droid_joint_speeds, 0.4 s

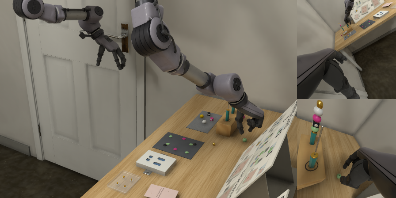R joints -23 29 76 8 -21 36, 295 -528 51, 0 0 -100, 92 -40 0, 12, tips 15 27 124, 22 65 126, 5 43 74, -11 40 66, -27 38 59. L joints -43 -6 126 31 -68 -73, 160 156 136, 0 0 -100, -50 86 0, 96, tips 15 12 123, 26 -105 124, 5 -106 125, -16 -106 122, -40 -102 103. Torso joints 687. Base. Camera -699 -1166 699, 58 70 -42, 77 -64 1

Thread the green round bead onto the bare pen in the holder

[0.11, -0.08, -0.22, 0.04, 0.11, -0.14, 0.87, 0.000, 0.000, 0.000, 0.000, 0.000, 0.000, 0.000, 0.000, 0.000, 0.000, 0.000, 0.000, 0.000, 0.000, 0.000, 0.00, 0.00, 0.00, 0.00, 0.00, 0.00, 0.00, 0.000, 0.000, 0.000, 0.000, 0.000, 0.000, 0.000, 0.000, 0.000, 0.000, 0.000, 0.000, 0.000, 0.000, 0.000, 0.000, 0.000, 0.000, 0.000]
